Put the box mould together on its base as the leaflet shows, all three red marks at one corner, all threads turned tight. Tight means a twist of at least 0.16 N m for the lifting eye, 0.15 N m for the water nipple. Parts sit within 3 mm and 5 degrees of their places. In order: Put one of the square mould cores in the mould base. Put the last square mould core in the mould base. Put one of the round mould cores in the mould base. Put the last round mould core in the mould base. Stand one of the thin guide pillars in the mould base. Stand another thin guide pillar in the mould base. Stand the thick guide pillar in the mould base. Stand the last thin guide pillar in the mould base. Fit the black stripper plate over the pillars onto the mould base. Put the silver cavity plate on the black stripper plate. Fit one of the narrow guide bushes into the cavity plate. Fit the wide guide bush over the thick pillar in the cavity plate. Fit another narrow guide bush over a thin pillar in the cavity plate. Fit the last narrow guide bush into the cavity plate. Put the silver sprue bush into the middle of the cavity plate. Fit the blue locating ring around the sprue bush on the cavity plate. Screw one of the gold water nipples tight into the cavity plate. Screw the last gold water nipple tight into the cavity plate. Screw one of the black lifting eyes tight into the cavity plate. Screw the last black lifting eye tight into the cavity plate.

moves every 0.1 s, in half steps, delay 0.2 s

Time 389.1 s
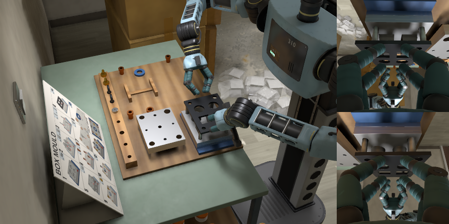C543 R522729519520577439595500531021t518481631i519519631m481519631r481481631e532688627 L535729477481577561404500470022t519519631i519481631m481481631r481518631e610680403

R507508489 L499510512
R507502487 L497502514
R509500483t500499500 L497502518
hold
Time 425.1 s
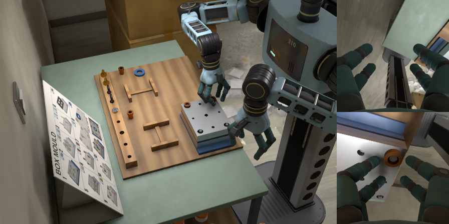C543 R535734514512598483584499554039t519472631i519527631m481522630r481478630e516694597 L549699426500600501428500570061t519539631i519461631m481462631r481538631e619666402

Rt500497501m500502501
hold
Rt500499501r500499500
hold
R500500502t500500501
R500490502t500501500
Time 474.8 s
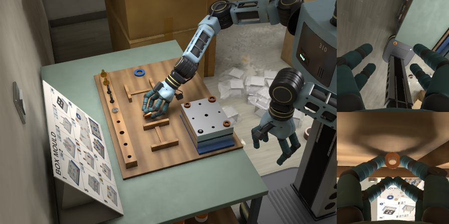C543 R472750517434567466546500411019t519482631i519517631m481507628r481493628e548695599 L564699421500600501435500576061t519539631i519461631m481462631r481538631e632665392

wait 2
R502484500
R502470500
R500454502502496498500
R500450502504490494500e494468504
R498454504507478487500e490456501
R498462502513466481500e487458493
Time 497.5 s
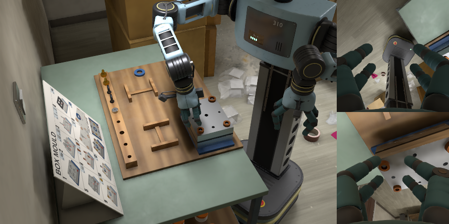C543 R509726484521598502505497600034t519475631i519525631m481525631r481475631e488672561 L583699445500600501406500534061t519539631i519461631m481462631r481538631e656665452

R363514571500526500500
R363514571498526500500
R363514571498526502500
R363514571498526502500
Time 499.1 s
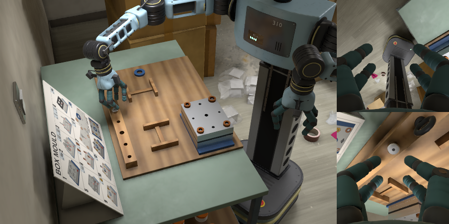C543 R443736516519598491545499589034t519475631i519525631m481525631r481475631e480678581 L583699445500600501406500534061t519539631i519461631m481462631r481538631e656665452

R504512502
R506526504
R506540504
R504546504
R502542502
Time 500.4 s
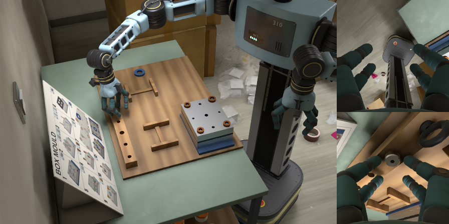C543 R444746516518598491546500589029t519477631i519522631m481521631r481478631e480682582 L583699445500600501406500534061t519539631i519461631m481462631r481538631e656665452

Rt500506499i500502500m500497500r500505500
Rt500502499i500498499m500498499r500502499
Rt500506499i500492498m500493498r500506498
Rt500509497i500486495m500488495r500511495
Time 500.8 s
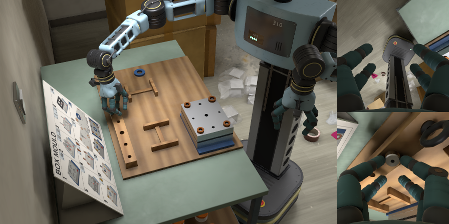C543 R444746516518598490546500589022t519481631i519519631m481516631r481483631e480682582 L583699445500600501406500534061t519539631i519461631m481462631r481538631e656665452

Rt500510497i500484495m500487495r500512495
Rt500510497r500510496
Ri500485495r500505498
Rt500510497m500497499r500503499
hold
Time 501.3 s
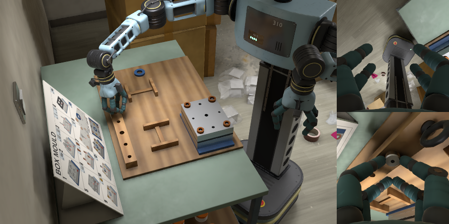C543 R444746516518598490546500589019t519482631i519517630m481506627r481492627e480682582 L583699445500600501406500534061t519539631i519461631m481462631r481538631e656665452

hold
R502490504
R502474504
R502452502
R504432502t500506498i500489497m500501501r500499501
R514426501t500504499i500493498m500505502r500495502
R526428498i500491497m500503501r500497501e499466508
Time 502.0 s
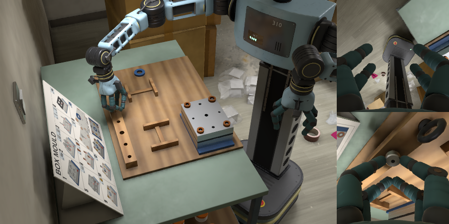C543 R444740516518598491546500589019t519483631i519518631m481506627r481492627e480680583 L582699445500600501406500534061t519539631i519461631m481462631r481538631e656665452

R549440490t500506498i500489496m500501500r500499500
R571452484t500507498i500487496m500498499r500503499
R599466478t500508497i500486495m500496498r500504498
R618474475t500509497i500485494m500495498r500505498
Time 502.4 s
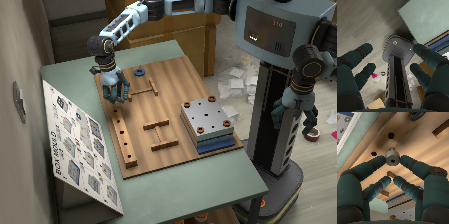C543 R450730514518598491546500589019t519483631i519518631m481508628r481490628e479675586 L583699445500600501406500534061t519539631i519461631m481462631r481538631e656665452

R634482472i500484494r500504498
R640484469
R642484467r500503499
R642486467
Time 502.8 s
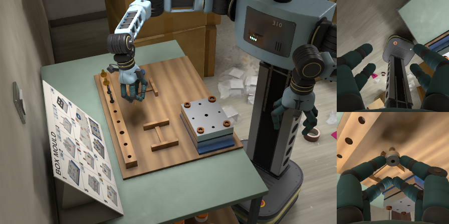C543 R470727510517598491546500589019t519483631i519517631m481506627r481492627e479673589 L583699445500600501406500534061t519539631i519461631m481462631r481538631e656665452

R642486469e504488474
R642486469t500496502i500508503m500509504r500492504e507482461
R638486469i500511505e509486455
R603490478e507492465
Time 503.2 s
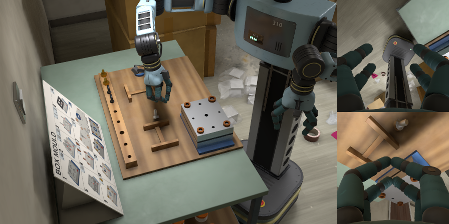C543 R492724504517598491546500589000t519490629i519505627m481507628r481492628e479671586 L583699445500600501406500534061t519539631i519461631m481462631r481538631e656665452

Rt500498501
hold
R506500502
Rm500501500
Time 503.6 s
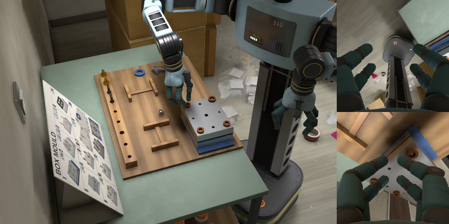C543 R505723501518598491546500589013t519485631i519515631m481514631r481485631e480670582 L583699444500600501406500534061t519539631i519461631m481462631r481538631e656665452

hold
R500498502
hold
hold
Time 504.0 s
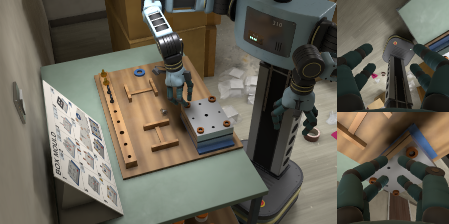C543 R505723501518598491546500589014t519485631i519515631m481515631r481485631e480670582 L583699445500600501406500534061t519539631i519461631m481462631r481538631e656665452

hold
hold
R500500504500494500500t500498500i500502500m500502500r500499500
R497506514500464500500t500489500i500511500m500511500r500489500
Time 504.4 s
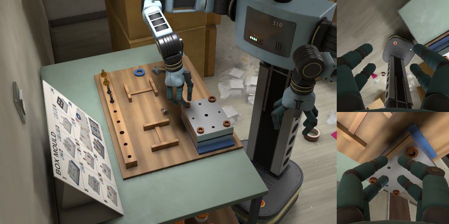C543 R505723501519598491546500589014t519485631i519515631m481515631r481485631e480670582 L583699445500600501406500534061t519539631i519461631m481462631r481538631e656665452

R492514527500430500500
R485520537500404498500
R483524541500390498500
R479522542500386496500
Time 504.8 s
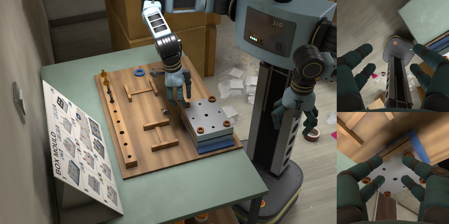C543 R504725504521598497517500598033t519475631i519524631m481524631r481475631e480672582 L583699445500600501406500534061t519539631i519461631m481462631r481538631e656665452

R479524542500386498500
R477522540500386498500
R475524540502384498500e502504494
R471524538502384498500
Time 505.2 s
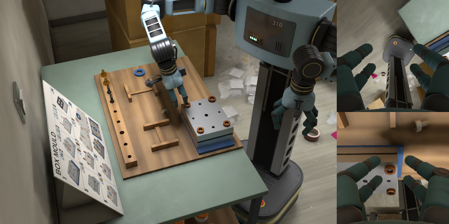C543 R500729511520597510456500590036t519474631i519526631m481526631r481474631e480675582 L583699445500600501406500534061t519539631i519461631m481462631r481538631e656665452

R469522537502384498500
R469522535502384500500
R468522533502384500500
R468522531502386500500
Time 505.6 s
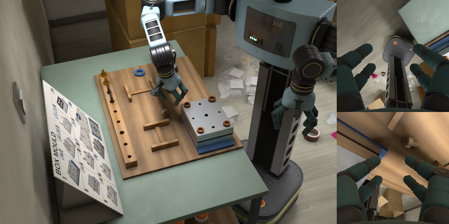C543 R495733517511597521410500544036t519474631i519526631m481526631r481474631e480675582 L583699445500600501406500534061t519539631i519461631m481462631r481538631e656665452

R468522527504386500500
R468524525504386502500
R470522522502390502500e497496516
R477516516502420502500
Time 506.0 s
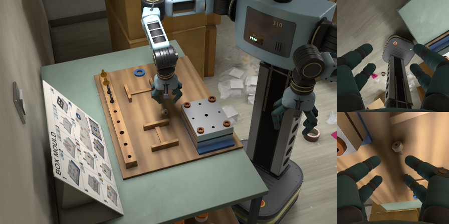C543 R489736521496597525402500482036t519474631i519526631m481526631r481474631e480676583 L583699445500600501406500534061t519539631i519461631m481462631r481538631e656665452

hold
hold
R500500502500496500500
hold
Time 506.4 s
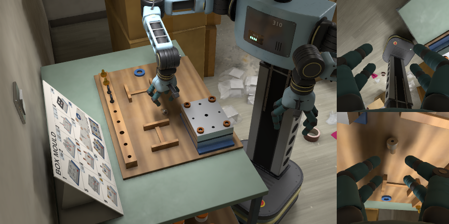C543 R486739523487597523414500449036t519474631i519526631m481526631r481474631e479675585 L583699445500600501406500534061t519539631i519461631m481462631r481538631e656665452

hold
R502510502508500505500
R502520500517500509500
R504530498523498514500
R506534496525498516500
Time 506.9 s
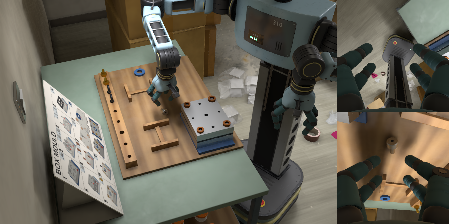C543 R486739523486596525414500449036t519474631i519526631m481526631r481474631e480676583 L583699445500600501406500534061t519539631i519461631m481462631r481538631e656665452

R506538498523498514500
R504538500519500513500
R502536502515500509500
R502532502511500507500
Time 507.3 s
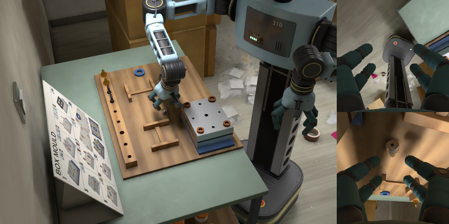C543 R486745522478590537414501448036t519474631i519526631m481526631r481474631e482678574 L583699444500600501406500534061t519539631i519461631m481462631r481538631e656665452

R502526502
R502520502
R500512502500500502500
hold
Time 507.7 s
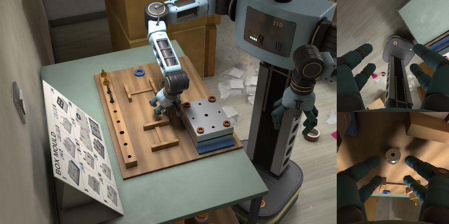C543 R487750522475587543414501448036t519474631i519526631m481526631r481474631e484680570 L583699445500600501406500534061t519539631i519461631m481462631r481538631e656665452

hold
Rt500506500i500494500m500494500r500506500
Rt500501500i500497500m500498500r500502500
Rt500505499i500492498m500492498r500508498
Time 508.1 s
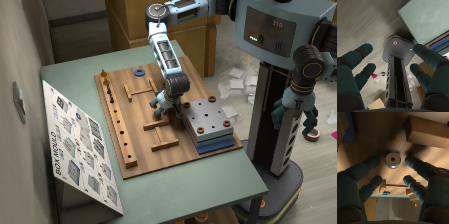C543 R487751522474587543414500448036t519474631i519526631m481526631r481474631e484681570 L583699445500600501406500534061t519539631i519461631m481462631r481538631e656665452

Rt500505500i500495500m500495500r500505500
Rt500504500i500495500
Rt500504501i500497501m500497501r500503501
Rt500504500i500501500m500497500r500504500
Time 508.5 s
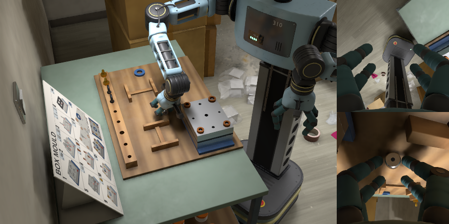C543 R487751522474587543414500448023t519480631i519519631m481519630r481480630e484681570 L583699445500600501406500534061t519539631i519461631m481462631r481538631e656665452

Rt500503499i500496498m500497499r500503499
Rt500505498i500490496m500492497r500508497
R500500502t500505497i500487495m500491496r500508496
Rt500507498i500487496m500491497r500509497
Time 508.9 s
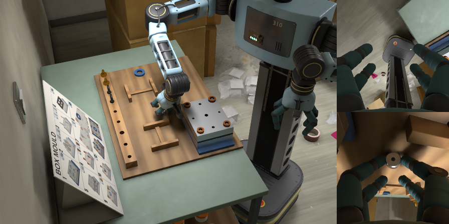C543 R487751522474587543414500448021t519482631i519519631m481516630r481484630e484681570 L583699445500600501406500534061t519539631i519461631m481462631r481538631e656665452

hold
Rr500503500
Rm500499500
hold
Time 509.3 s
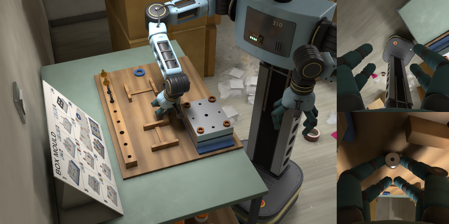C543 R487751522474587543414500448019t519482631i519517630m481507627r481493628e484681570 L583699445500600501406500534061t519539631i519461631m481462631r481538631e656665452

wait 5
R500484502
R500466502e498476502
R498450504496500496500e497458508 Le496500498
R498446506489502493500
R495452508477506488500
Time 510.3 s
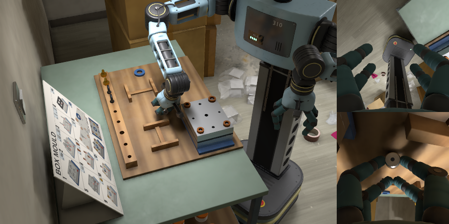C543 R486749522474587543414500448019t519482631i519517630m481508628r481493628e483678571 L583699445500600501406500534061t519539631i519461631m481462631r481538631e656665452

R491462511464510481500
R487478513450514472500
R485490517437516467500
R485500519429518463500
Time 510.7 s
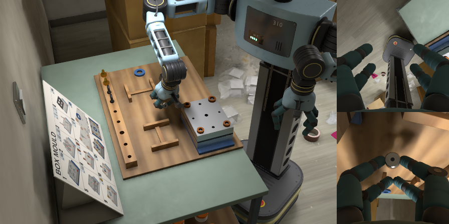C543 R486742523482593531413500451019t519482631i519517630m481508628r481493628e480674582 L583699444500600501406500534061t519539631i519461631m481462631r481538631e656665452

R485504519425518464500
R487508515423518466500
R487512513425518470500
R489520511432516475500
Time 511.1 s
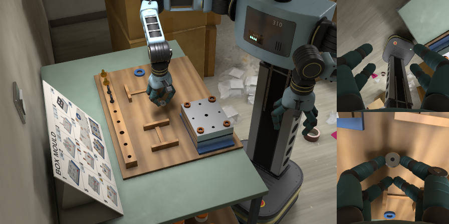C543 R484742525503600494409500460019t519482631i519517630m481508628r481493628e479678607 L583699445500600501406500534061t519539631i519461631m481462631r481538631e656665452

R491530509442514480500
R492536507459510485500
R496536506473506492500
R498526504
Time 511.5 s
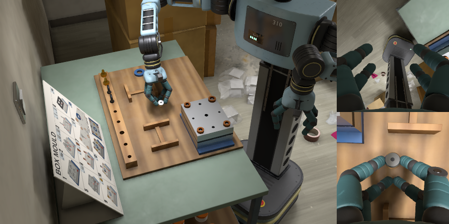C543 R483745525514590459405500467019t519482631i519517630m481508628r481493628e484681623 L583699445500600501406500534061t519539631i519461631m481462631r481538631e656665452

hold
hold
hold
R502500502
